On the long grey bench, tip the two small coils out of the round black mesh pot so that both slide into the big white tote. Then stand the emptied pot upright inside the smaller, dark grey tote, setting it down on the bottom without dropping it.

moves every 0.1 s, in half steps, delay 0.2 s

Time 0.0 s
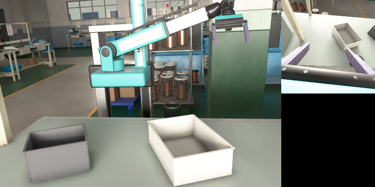C517 R598532539486562423402505521128e585496601

hold
R490508500504504497500
R475518498509510491500
R461530496516514485500
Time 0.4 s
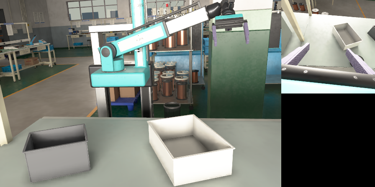C517 R597532539486563424403505522128e585496600

R451538496520518483500
R444542495521520480500
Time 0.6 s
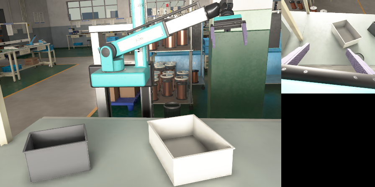C517 R593535539485568428404509528128e581496598

R441544495523522480500
R436546494523522480500
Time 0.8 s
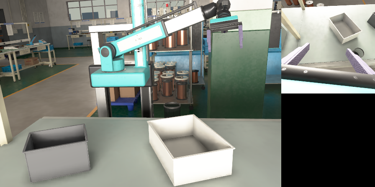C517 R588540538485574434407513535128e576496594

R434546494523522480500
R434548494523522478500
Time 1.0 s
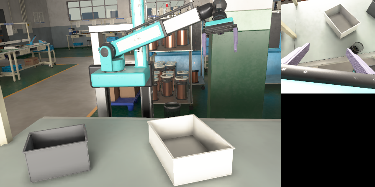C517 R581545538486580442412516544128e569497589

R432548494523520478500
R432548494523520480500
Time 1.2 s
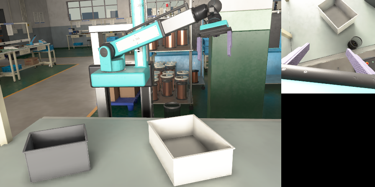C517 R576548537487584448415518550128e566497586

R430548495523522480500
R432550494523522480500
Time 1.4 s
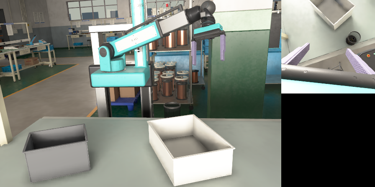C517 R567555537492590458422521559128e553500579

R432550494521522480500
R432550494521520480500
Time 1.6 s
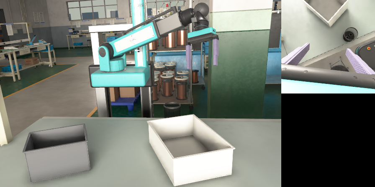C517 R559560536495594466429521567128e544502574

R432550492523520480500
R434552492523522480500
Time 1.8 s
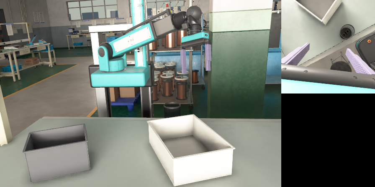C517 R554564536499596471434521573128e539504572

R436552494523522480500
R439552495521522480500
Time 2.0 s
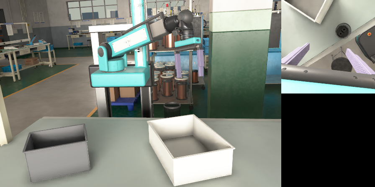C517 R545571535506598481444519580128e525509565

R440552493521520480500
R444554495521520480500
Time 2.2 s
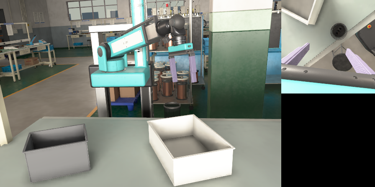C517 R539576534512599489452516586128e515514561

R446554494523522480500
R451552496521520480500
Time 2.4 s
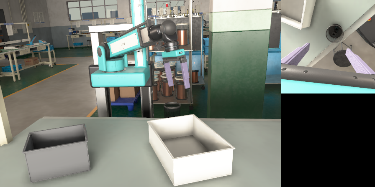C517 R534581534517598494457513589128e511516559

R457548495520518483500
R465542497518516485500
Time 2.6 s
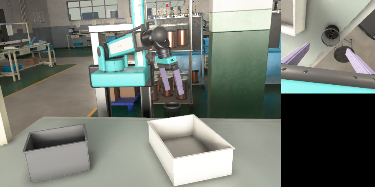C517 R529586533524597500465508593128e502522555

R473532496514514488500
R484520499507508493500
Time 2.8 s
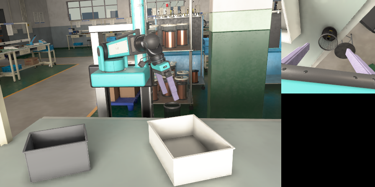C517 R525591533530595505472504596128e494527552

hold
hold
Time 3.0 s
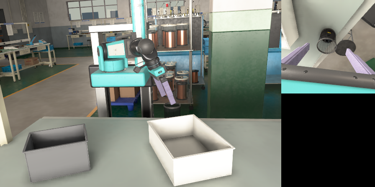C517 R522595532535593508477500597128e487532549

R500500498
hold
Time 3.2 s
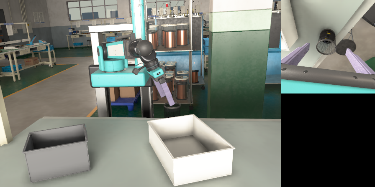C517 R522595533535593508477500597128e487532550

hold
R502502500
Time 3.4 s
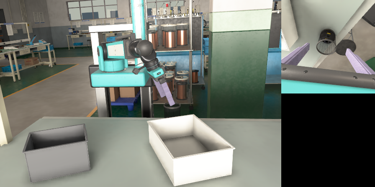C517 R522595532535593508477500597128e487532550

R510518500502500498500
R520536501503500493500
R527548502504500489500
